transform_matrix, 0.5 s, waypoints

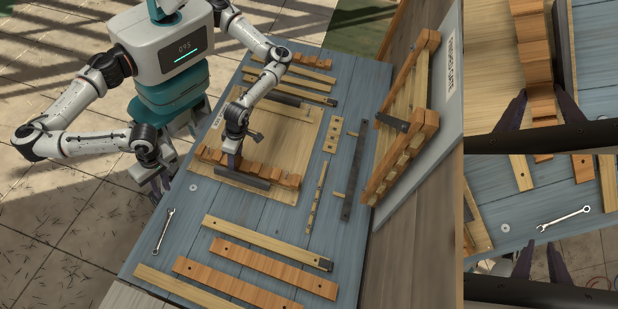R 390 -331 129, 1 0 -100, 0 -100 0, 26. L 432 -45 34, 0 0 -100, 40 -92 0, 56. Base. Camera 903 -533 1023, -41 41 -81, 70 71 0
right matrix: 1.000 -0.004 0.007 0.390 -0.004 -1.000 0.000 -0.331 0.007 0.000 -1.000 0.129; gripper: 0.026
left matrix: 0.915 0.403 0.003 0.432 0.403 -0.915 -0.002 -0.045 0.002 0.003 -1.000 0.034; gripper: 0.056
base: 0.000 0.000 0.000

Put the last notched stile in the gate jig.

right matrix: 1.000 -0.004 0.007 0.390 -0.004 -1.000 0.000 -0.330 0.007 0.000 -1.000 0.129
left matrix: 0.918 0.396 0.004 0.427 0.396 -0.918 -0.002 -0.026 0.003 0.004 -1.000 0.083
